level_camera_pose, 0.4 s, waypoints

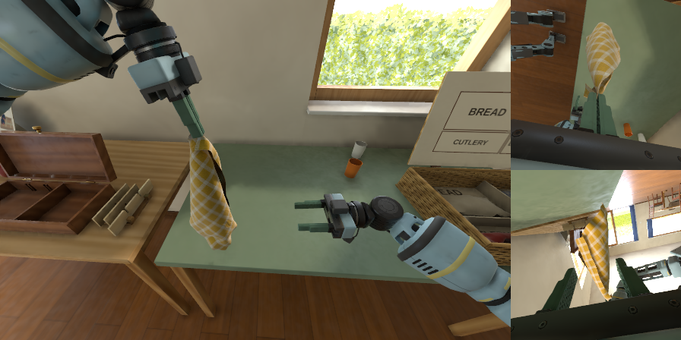R 125 394 286, -99 12 5, -5 0 -100, 60. L -114 147 306, 24 97 -2, 5 1 100, 1. Base. Head 3 39. Camera 542, 0 63 78, 100 0 0
R531598321401512505495500400060 L471537327524597498505501600001 B500500500 E500500

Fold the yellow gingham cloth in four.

L471537327524597498505501600000
